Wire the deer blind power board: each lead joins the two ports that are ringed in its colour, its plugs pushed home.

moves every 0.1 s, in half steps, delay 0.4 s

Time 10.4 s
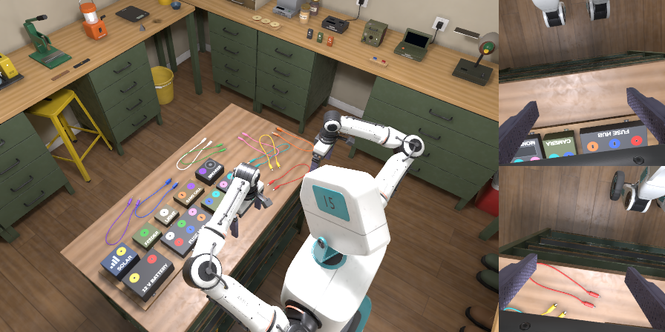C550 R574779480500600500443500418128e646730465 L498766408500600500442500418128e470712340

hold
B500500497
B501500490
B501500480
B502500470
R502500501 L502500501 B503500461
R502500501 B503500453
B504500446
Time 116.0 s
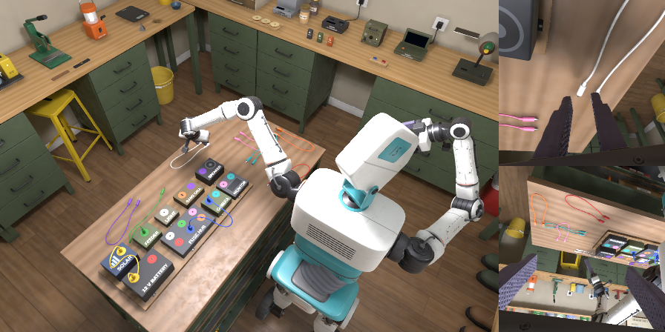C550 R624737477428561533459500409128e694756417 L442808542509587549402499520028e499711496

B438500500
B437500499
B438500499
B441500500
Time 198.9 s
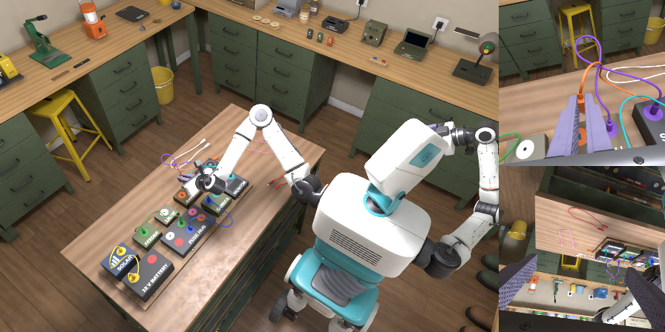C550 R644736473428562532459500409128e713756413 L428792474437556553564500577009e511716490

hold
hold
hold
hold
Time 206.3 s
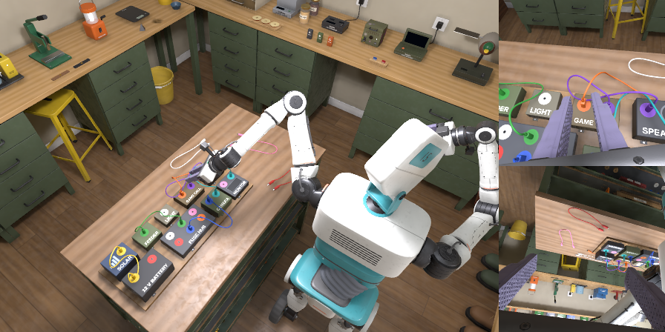C550 R644736473428562532459500409128e713756413 L439776467436574520529499596028e539704494

L529484590501462468500
L531504595503464469500
L531518597507464470500
L529528596510464469500
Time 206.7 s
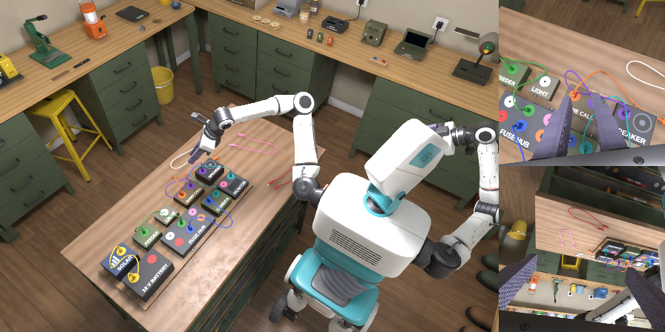C550 R644736473428561533459500409128e713756413 L443761479451587502503500600028e548710500

L528538594512464468500
L526550589516464470500
L526560584518464471500
L523570576519464471500
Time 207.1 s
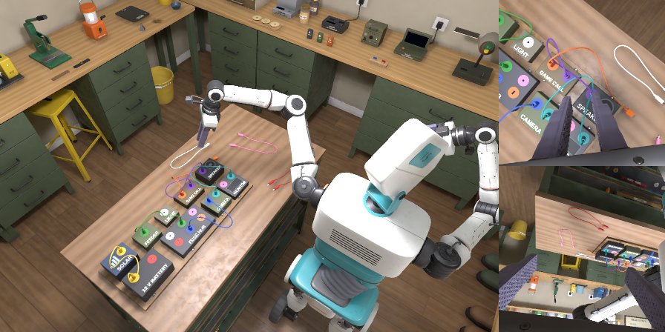C550 R644736473428561533459500409128e713756413 L450761500473596492475501597028e542717503

L519580566520464474500
L516588556522464475500
L513592543524464476500
L509592533523466478500
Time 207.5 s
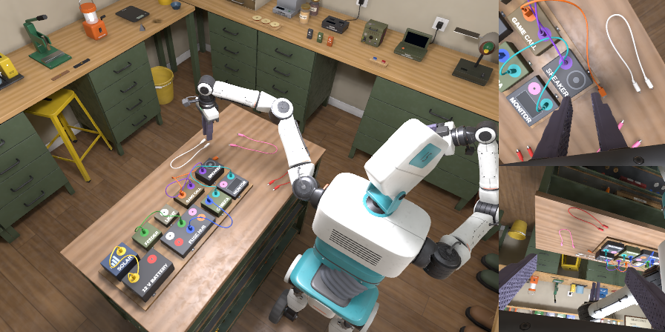C550 R644736473428561532459500409128e713756413 L456773519497600497449501586028e530721503

L505586522522468481500
L504574515519472487500
L503558508515478491500
L501538503511486494500
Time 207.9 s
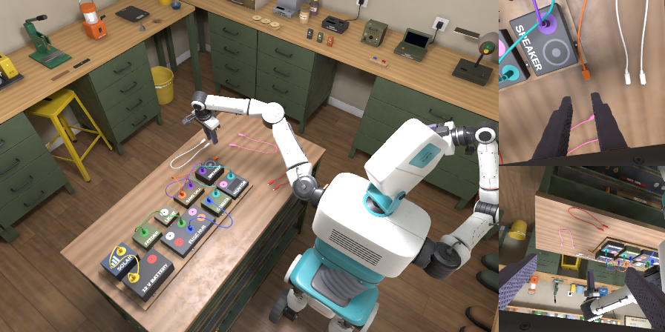C550 R644736473428561532459500409128e713756413 L459793530514598515427500569028e523726502

L500518500
hold
hold
hold
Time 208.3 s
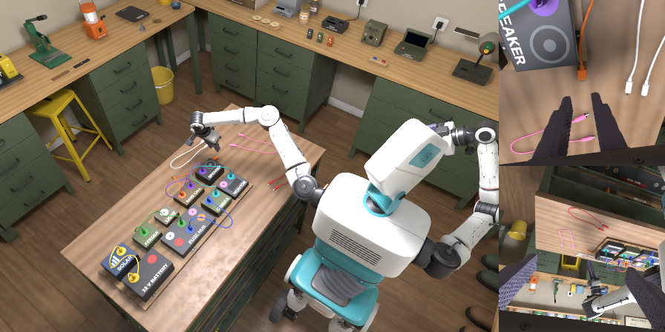C550 R644736473428562532459500409128e713756413 L460808533519593531415500553028e520729502

L496524500497508501505
L491550500495514502500
L491558500497514503500
L497554501497512503500
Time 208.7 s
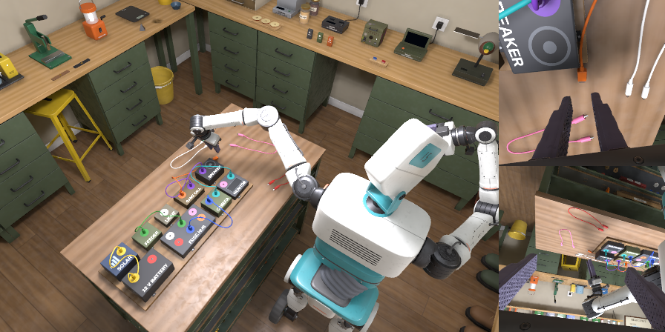C550 R644736473428561532459500409128e713756413 L460809533519593532415500552028e519729502

L500546500
L500538500499502502500
L500528500
L500518500
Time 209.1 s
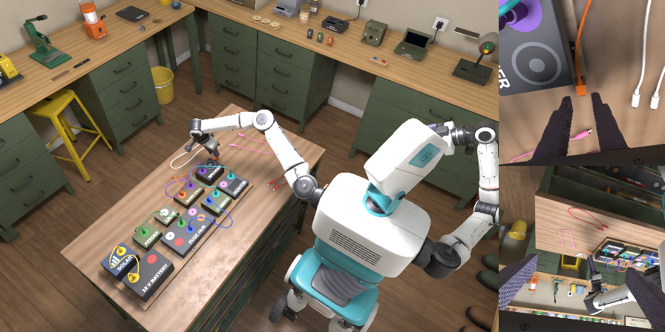C550 R643736473428562532459500409128e713756413 L458819533521594528420500560033e516734501

L500508500
hold
hold
L500500500500500500467
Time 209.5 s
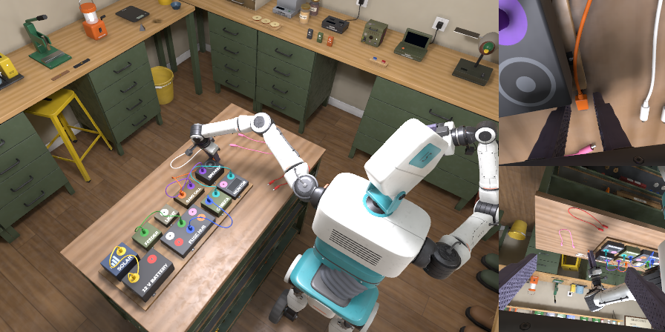C550 R643736473428562532459500409128e713756413 L459827533521594526421500561033e514738501

hold
hold
hold
hold
hold
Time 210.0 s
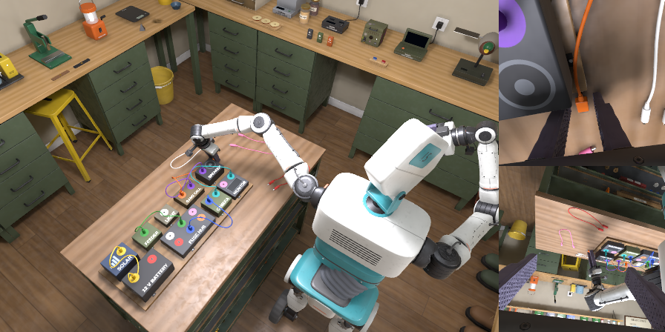C550 R644736473428561532459500409128e713756413 L459828533521594526421500561032e514738501

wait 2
L500470500
L500438500497500503500
L500410500490500508500
L501390498483500512500
L503382499480498515500
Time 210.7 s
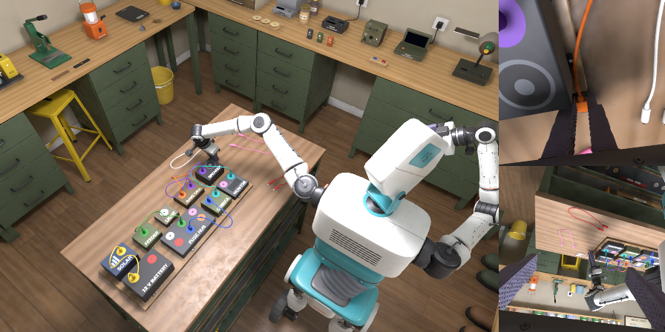C550 R643736473428562532459500409128e713756413 L458827533521594526421500561016e514738501

L504382495478498514500
L506386481478500514500
L506390463480500515500
L501398444480498515500
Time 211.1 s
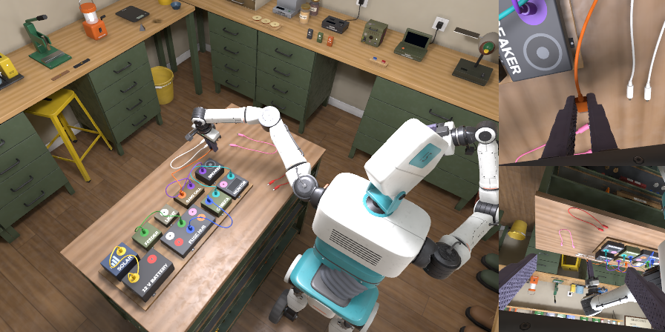C550 R644736473428562532459500409128e713756413 L458805533513597518421499561016e521731503

L495410428478498514500
L489418418478498514500
L487424413477498516500
L486432404477500516500
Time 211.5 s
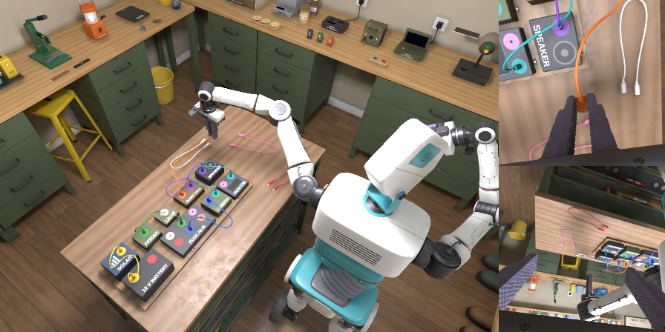C550 R644736473428562532459500409128e713756413 L460780527501600503420499561016e529724504

L484438400478500514500
L482454393478498514500
L480472388477498516500
L481490386477498516500
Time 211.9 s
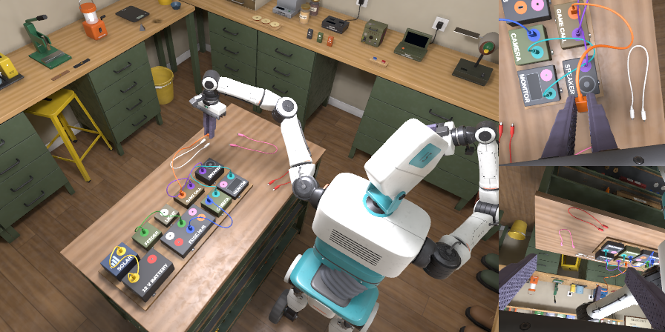C550 R643736473428562532459500409128e713756413 L457762508489599487420499559016e534720503

L482504384477498516500
L481524386476498515500
L482542393476500513500
L484566405478500514500
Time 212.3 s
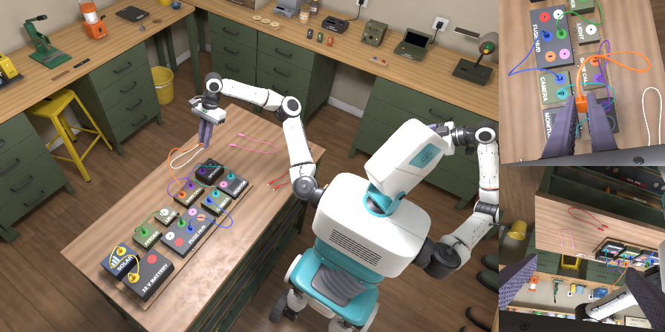C550 R644736473428562532459500409128e713756413 L454753484478593471419499559016e537719504

L486584419477498516500
L489598436477498516500e523564521
L492606450478498514500
L493604462481498513500
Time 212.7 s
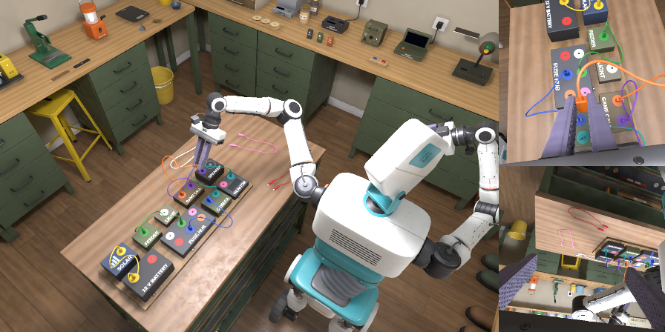C550 R644736473428562532459500409128e713756413 L450760460469585457419500558016e539726507

L495594472483500512500
L497576483487500509500
L500556491492500507500
L500532496496500505500
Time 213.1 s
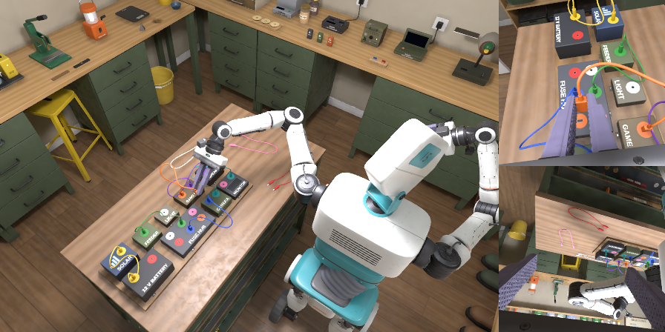C550 R644736473428562532459500409128e713756413 L448781446461572443418501557016e543740512

hold
hold
hold
hold
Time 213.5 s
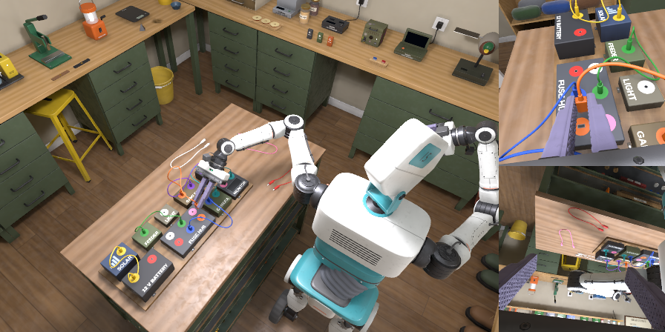C550 R644736473428562532459500409128e713756413 L447796442456563436418500557016e546752514

hold
L506522496
L512542492497500501500
L512546492497500503500
L510544493497500503500
